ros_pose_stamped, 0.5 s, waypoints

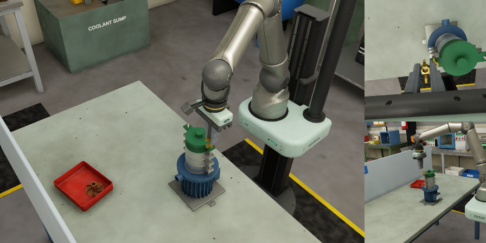R 519 142 325, 1 0 -100, -11 -99 0, 14. Base. Camera 1121 710 1117, -49 -57 -66, -76 65 1
pose: {position: {x: 0.5186, y: 0.1424, z: 0.3250}, orientation: {x: -0.999, y: 0.053, z: -0.004, w: 0.001}}
gripper: {position: 0.0142}
base: {forward: 0.0000, left: 0.0000, turn_left: 0.000}

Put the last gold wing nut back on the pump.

pose: {position: {x: 0.4976, y: 0.0371, z: 0.3193}, orientation: {x: -0.999, y: 0.039, z: -0.001, w: -0.001}}
gripper: {position: 0.0002}
base: {forward: 0.0000, left: -0.0001, turn_left: 0.000}
